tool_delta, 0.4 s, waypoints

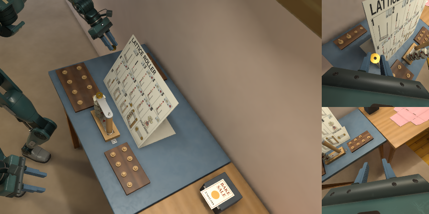R -259 914 328, 70 71 9, 13 0 -99, 39. L -101 937 1008, 60 73 -33, -44 -4 -90, 26. Base. Camera 1131, 11 81 58, 99 -13 0

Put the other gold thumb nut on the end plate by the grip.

R500500500 L545635531498498504474 B500500500
